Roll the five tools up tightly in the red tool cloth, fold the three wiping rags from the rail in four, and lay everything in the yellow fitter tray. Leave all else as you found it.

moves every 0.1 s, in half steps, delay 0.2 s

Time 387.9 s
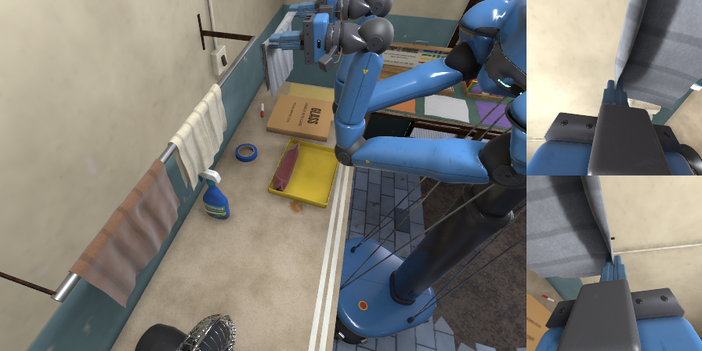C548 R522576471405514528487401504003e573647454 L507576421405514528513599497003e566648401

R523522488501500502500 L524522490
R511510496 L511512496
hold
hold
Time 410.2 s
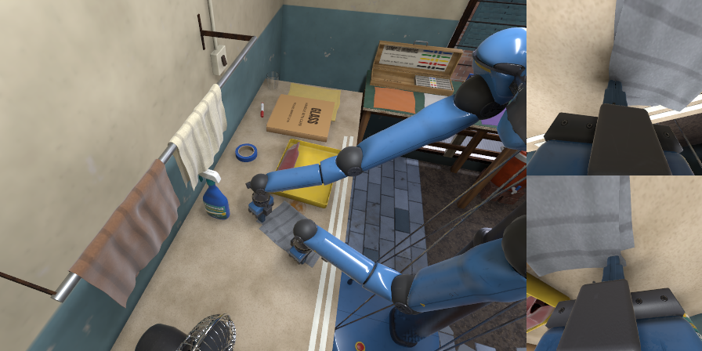C548 R496753410500600500428499431000e570663407 L534753364505600504571494570000e594692313

R505508502
hold
hold
R505500502 L503498501498500501500
R506490504 L503488503497500503500
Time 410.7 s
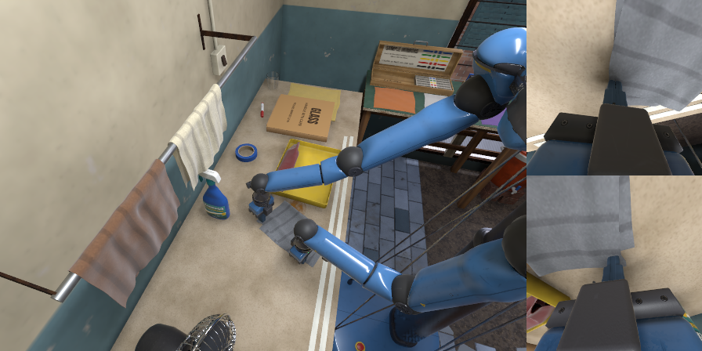C548 R496753410500600500428499431000e570664407 L534753364505600504571494570000e594692313

R504474505 L502474506497500503500
R506464504 L504464505495500504500
R507468502 L503466503496500506500
R505476502 L503476503
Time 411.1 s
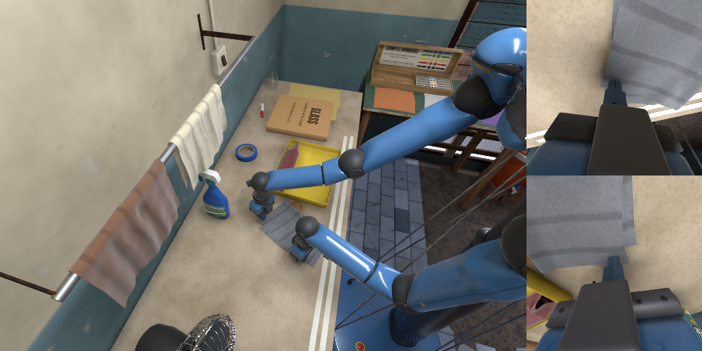C548 R497749411500600500428500431000e575668407 L535749365503600502571497570000e595692313

R503488501 L503488501498500501500
hold
hold
hold
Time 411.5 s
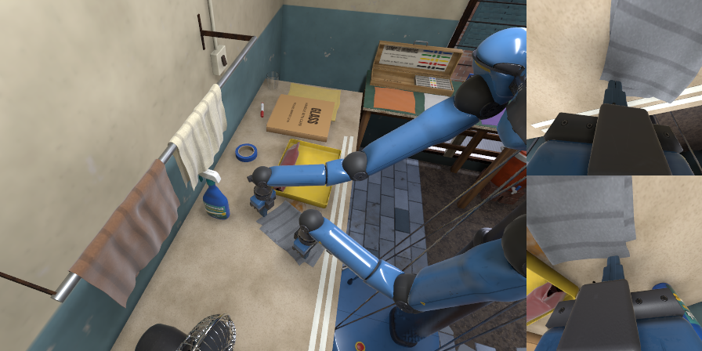C548 R498745411500600500428500431000e576670407 L535744365501600500571500570000e595692313

R499498498502500499510 L499500498500502500507
R499498498502502499507 L501500497500502500508
R499500498500508500500 L501500497500504500500
R499500498500512500508 L501500497500504500510
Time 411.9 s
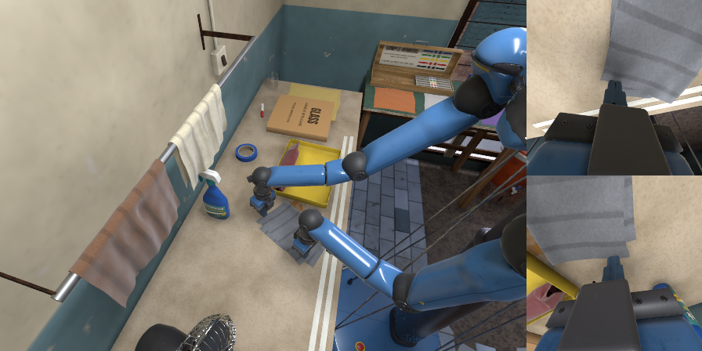C548 R498745411500600501428501431000e576669407 L535745365501600500572500569000e595692313

R497500499500514500500 L501500497500506500500
R497500497500518500500 L501500497500508500503
R498500494500520500506 L501500496501510502500
R498500494500522500505 L502500493501510502503
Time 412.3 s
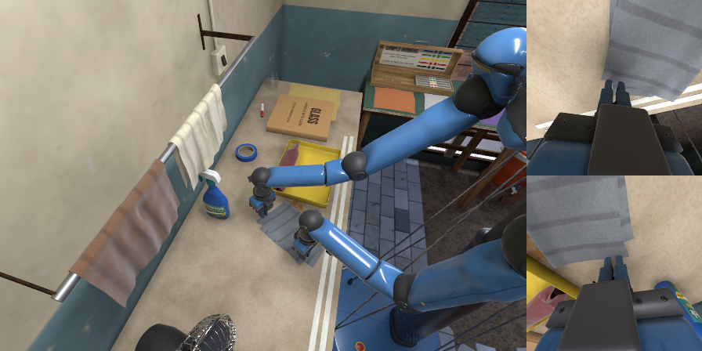C548 R497745410500600500421501438006e575669407 L535745365501600500575500566013e596692313

R496498495500526500500 L502500493500510500500
R496498495500528500503 L502500493500512500503
R496500495500530500500 L502500493500514500500
R496500495500532500500 L502500495500514500504
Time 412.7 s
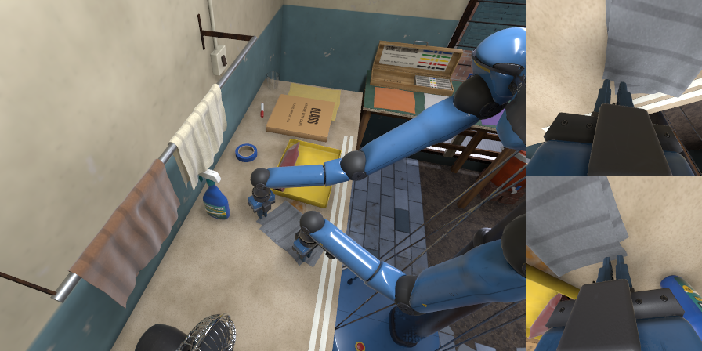C548 R497745409501600500411501454014e574667406 L536745364500600500580500560019e597692312

R495500493501532502500 L502500495500514500500
R495500493501534502504 L502500493500516500503
R497500492500536500500 L502500493500516500500
R495500493500536500500 L502500493500516500503
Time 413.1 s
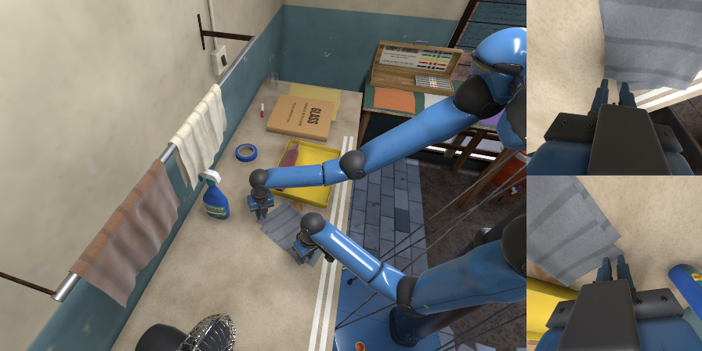C548 R496745408500600501403500477018e573667406 L536745362500600500586500551026e597693311

R495500493500536500500 L502500493500516500500
R495498493500536500505 L502500493500516500503
R495500493500536500500 L502500493500516500500
R495500493500536500500 L502500493500516500504
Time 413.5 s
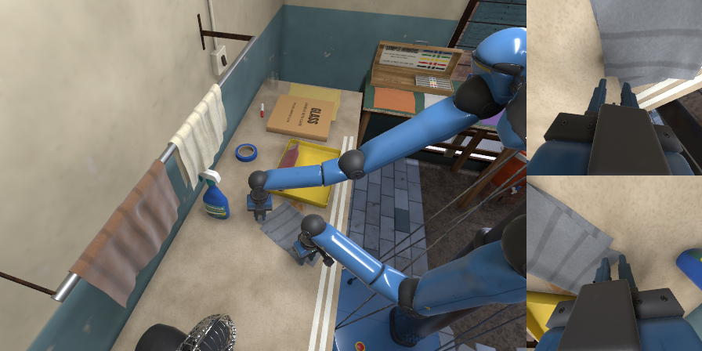C548 R495745406500600501400500505023e571665405 L536745361500600500592500540032e598693310

R495498493500536500500 L502500493500516500500
R494498494500536500504 L502500493498516501503
R496500495500534500500 L502500495498516501500
R497500497500534500500 L503500497500516500503
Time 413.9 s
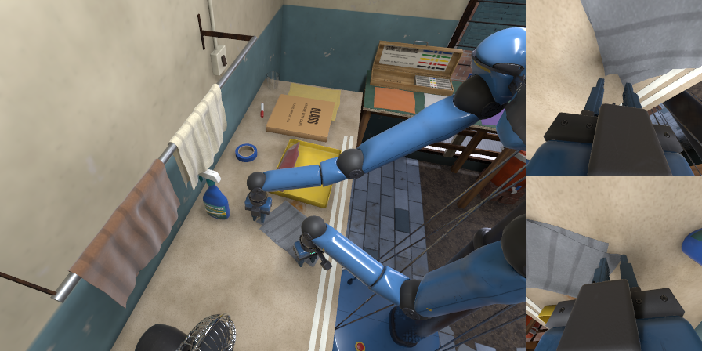C548 R493745405500600500406500533027e569663404 L537745359500600500596500528039e599693309

R497500497501532502500 L501500497500516500500
R496500495501530502500 L501502496500514500500
R496502495500532500500 L501502496500514500500
R496502495500532500503 L501504497500516500500
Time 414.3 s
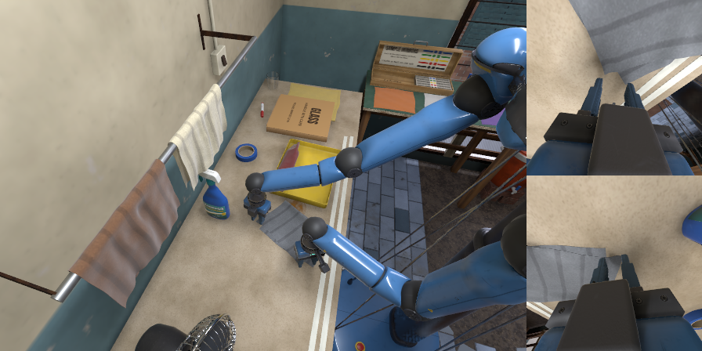C548 R493745404500600501417500556027e569662404 L537745358500600500599500516042e600693309

R497506497500534500500 L502508499500516500500
R497510497500536500500 L501510497500516500500
R496510495500538500500 L501510497501518502500
R496512495500536500500 L501510497501518502500
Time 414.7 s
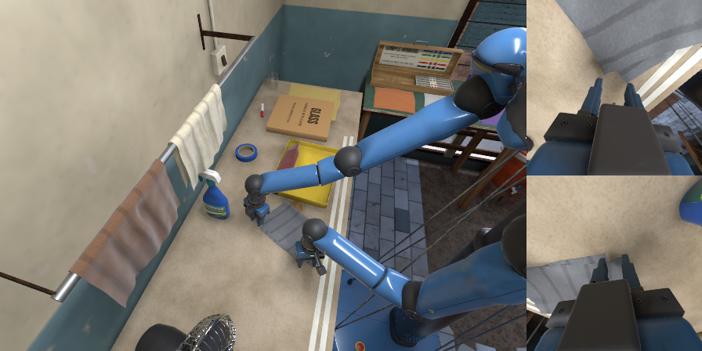C548 R492746403500600501434500575030e566658404 L537747358500600500600500504042e600693309

R497510497500530500500e472452497 L502510499500514500500
R499506498500522500500e491480499 L502510499500512500500
R502504499500514500500e502496499 L502508499500510500500
R502500499500510500500e498494501 L502504499500506500500
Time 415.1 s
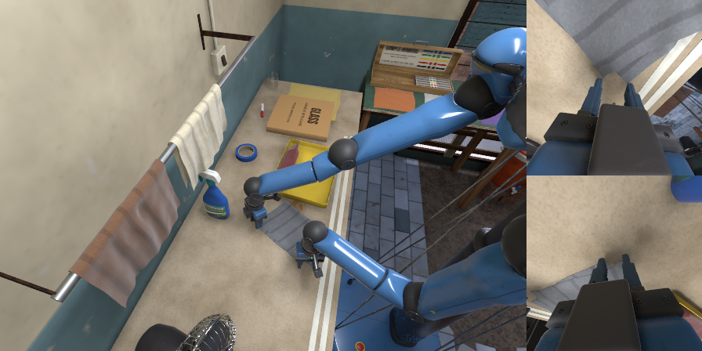C548 R491749402500600501455500590030e560651403 L537749357500600500600500492042e601694308

Re498494501
R500500500
L499500498
R500500500500500500500
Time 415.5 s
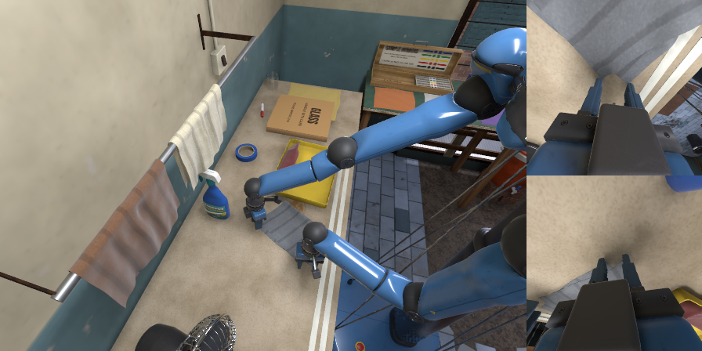C548 R491749402500600501461500592030e560650403 L537750357499600500599501488042e601694308

hold
hold
Re508508499
hold
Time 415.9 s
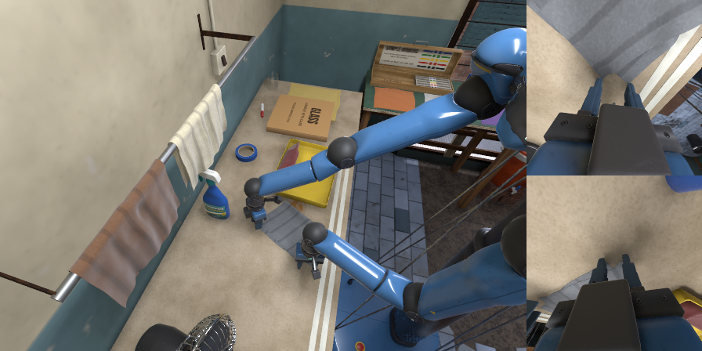C548 R491749402500600501461499592030e560650403 L537750357499600500599501488042e601694308

hold
R497500499
hold
Re515524501
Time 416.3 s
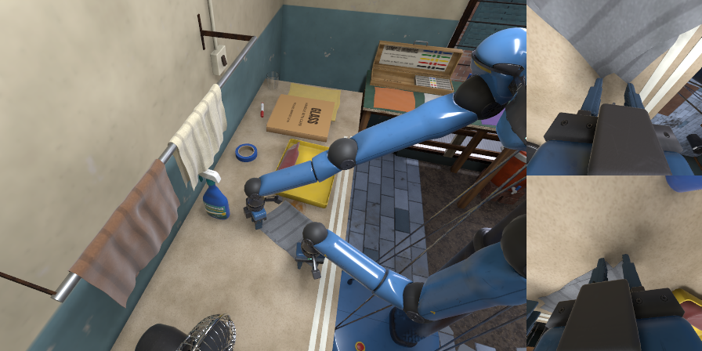C548 R491749402500600501461499592030e561651403 L537750357499600500599501488042e601694308

hold
Re517530500
hold
Re513526502
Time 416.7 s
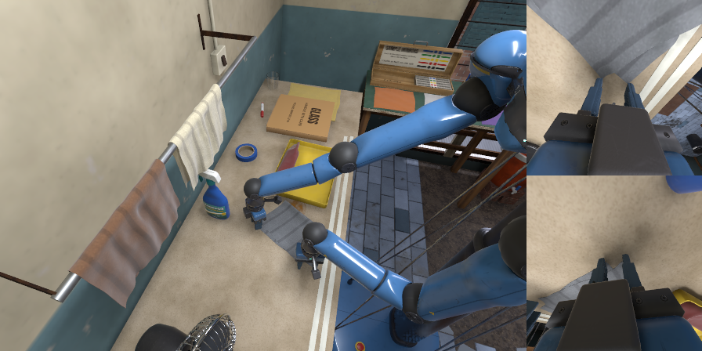C548 R491749402500600501461499592030e563656403 L537750357499600500599501488042e601695308

hold
Re511524500 Le498510501
R500498500
Re509522501 Le498510501
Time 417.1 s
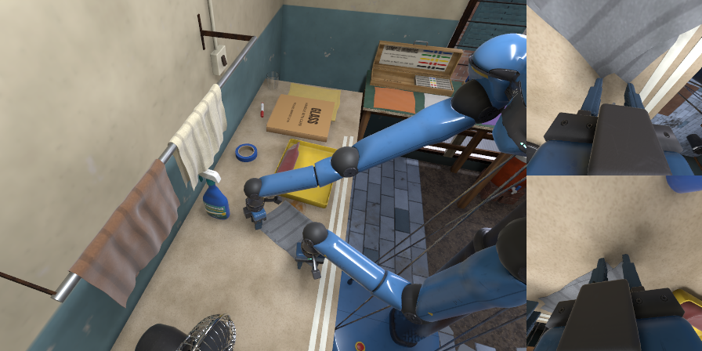C548 R491749402500600501461499592030e565661403 L537750357499600500599501488042e601697308

hold
Re507520502 Le498510501
hold
Re506518500 Le498510501
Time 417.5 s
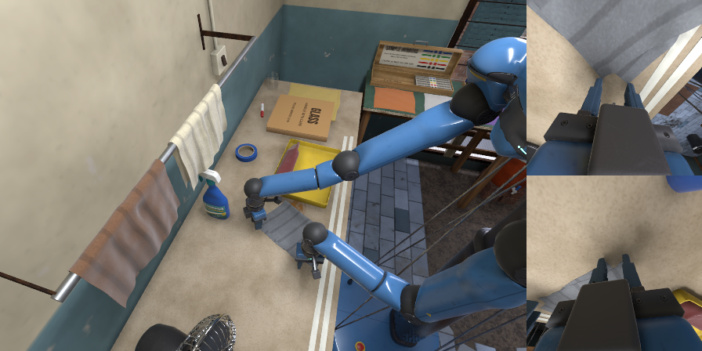C548 R491749402500600501461499592030e567665403 L537750357499600500599501488042e600699308

hold
Re504514501
hold
hold
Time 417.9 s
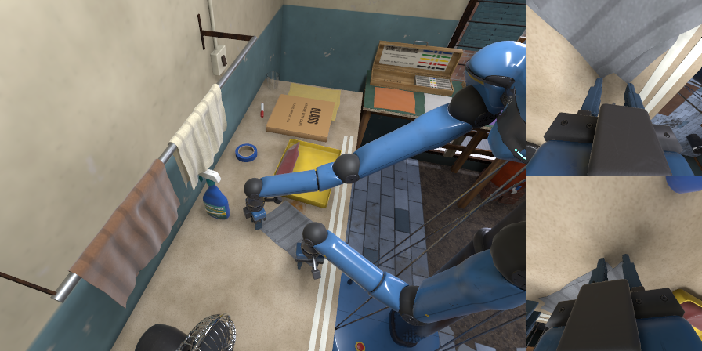C548 R491749402500600501461499592030e568668403 L537750357499600500599501488042e600701308

Re503508501
hold
hold
hold
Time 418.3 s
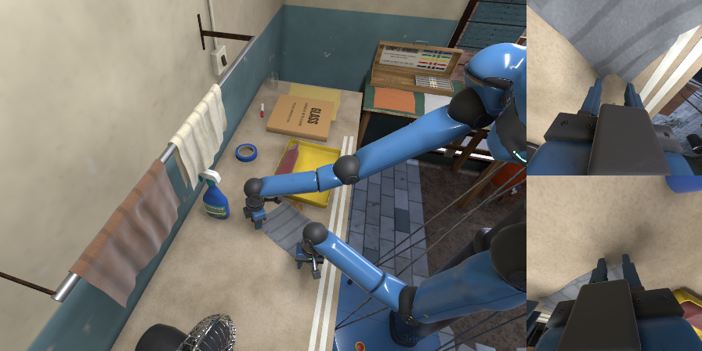C548 R491749402500600501461500592030e568670403 L537750357500600500599500488042e600702308

hold
R501506502500502500500 L501504502
R503512501498504501500 L501510502
R503512501498504501500 L500512500499500498500
R503512501500504500500 L500510500
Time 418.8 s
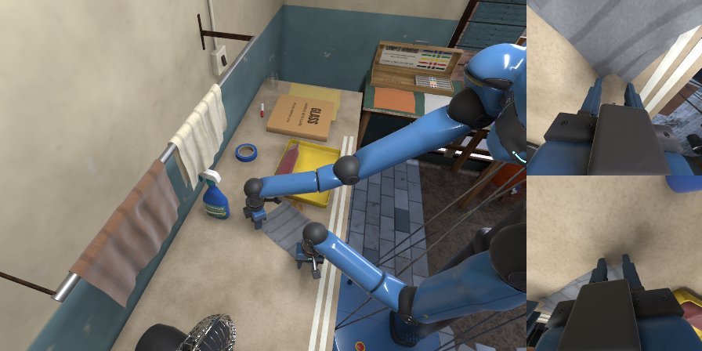C548 R491750402500600500462500593030e568670403 L537751357499600500599501488042e600702308

hold
R500502500
hold
L502500499
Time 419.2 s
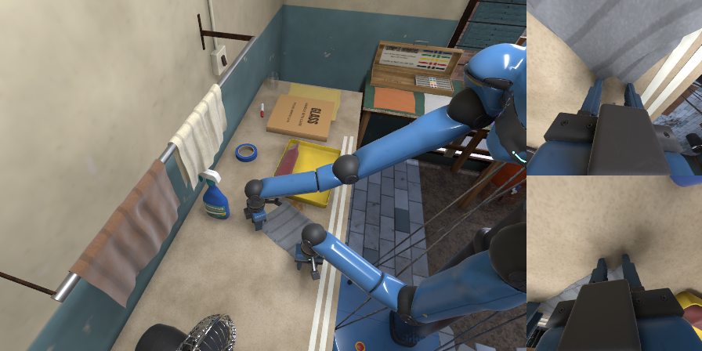C548 R491752402500600500464500593030e568669404 L537752357500600500599500488042e600702309

hold
R500502500 L500502500
R500506500 L500504500
R500508500 L500504500
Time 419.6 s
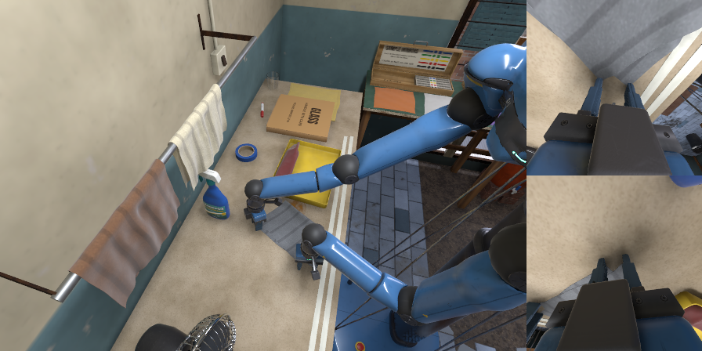C548 R491753403500600500464500593030e567669404 L537753357500600500599500488042e600702308

R500508500 L500506500
hold
R500508500500500500496 L500506500500500500494
hold
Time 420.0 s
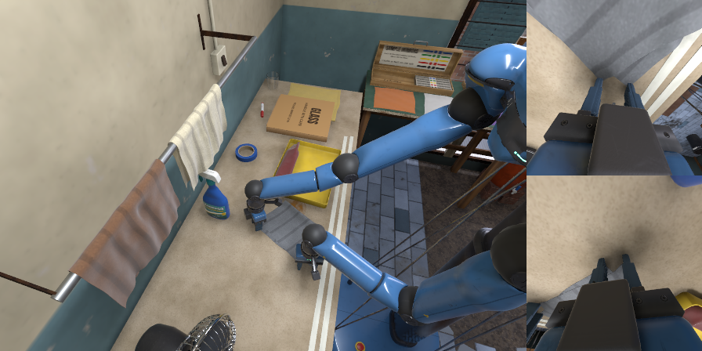C548 R491753402500600500464500593030e566667404 L537753357500600500599500488042e600702309

hold
hold
hold
hold
R500510500498500501496 L500504500499500498495
